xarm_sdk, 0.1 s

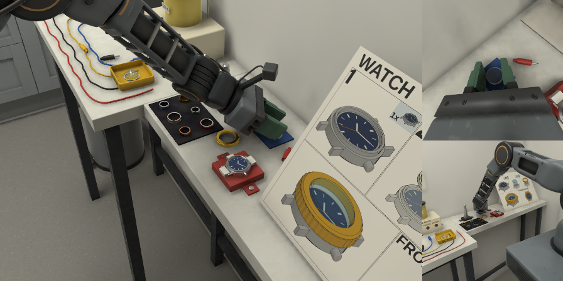R 722 66 32, 78 -30 -54, -36 -93 0, 31. Camera 386 -520 578, 24 70 -67, 95 -32 1
arm.set_servo_cartesian([722.2, 65.5, 32.1, -179.5, -57.2, -21.8])
arm.set_gripper_position(282)

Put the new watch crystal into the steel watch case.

arm.set_servo_cartesian([722.2, 65.6, 34.0, -179.4, -57.1, -21.8])
arm.set_gripper_position(237)
